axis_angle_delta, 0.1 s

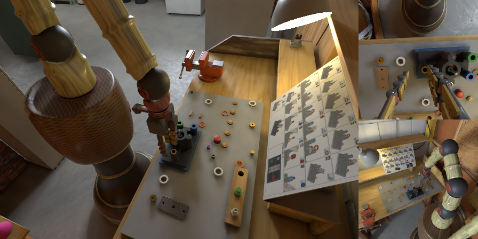R 298 -371 943, 1 1 -100, 64 77 1, 44. Base. Camera 244 -775 1522, 17 65 -74, 94 -34 -8

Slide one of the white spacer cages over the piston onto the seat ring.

position: -2.8 -2.7 -3.2; rotation: -0.73 0.69 0.05 0.6
base: 0.0 0.0 0.0
